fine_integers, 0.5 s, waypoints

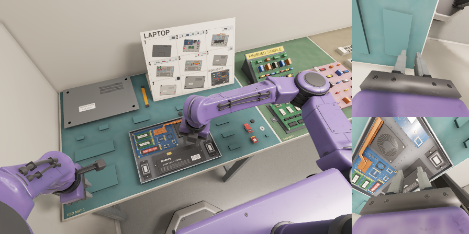R 393 1 62, 1 1 -100, -54 -84 -1, 37. L 329 390 73, 0 0 -100, -100 0 0, 25. Base. Camera 123 174 712, 50 -19 -84, -33 -95 2
39317,108,6160,-30072,8848,-86,3700,32940,39035,7327,-22153,22233,18,2481,0,0,0

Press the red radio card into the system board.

35551,-16387,6054,-26009,17637,-64,3700,32918,39043,7284,-22143,22225,30,2481,0,0,-1
